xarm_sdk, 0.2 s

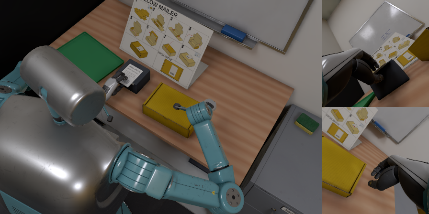R 491 -307 903, 6 6 -100, 97 -22 5, 16, tips 15 31 125, 21 62 125, 4 62 126. L 541 88 833, 86 -12 -50, -49 7 -87, 24, tips 15 -27 125, 21 -66 125, 4 -67 125. Base. Camera -215 -419 1991, 51 21 -83, 45 -89 4
right.set_servo_cartesian([491.0, -307.2, 903.5, 177.3, -4.3, 77.2])
right.set_gripper_position(141)
right.move_thumb(15.2, 31.3, 124.6)
right.move_index(21.1, 62.4, 125.4)
right.move_middle(4.1, 62.1, 125.6)
left.set_servo_cartesian([540.5, 87.9, 832.6, -119.9, 0.0, -98.1])
left.set_gripper_position(214)
left.move_thumb(15.3, -27.4, 124.5)
left.move_index(20.8, -66.5, 125.2)
left.move_middle(4.2, -66.7, 125.2)
base.move(0.0, 0.0, 0.0)

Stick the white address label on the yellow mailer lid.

right.set_servo_cartesian([491.0, -307.4, 903.8, 177.3, -4.3, 77.2])
right.move_thumb(15.1, 31.6, 124.5)
right.move_index(21.1, 62.7, 125.4)
right.move_middle(4.1, 62.0, 125.6)
left.set_gripper_position(131)
left.move_thumb(15.3, -32.4, 124.5)
left.move_index(20.8, -62.5, 125.2)
left.move_middle(4.2, -61.7, 125.2)
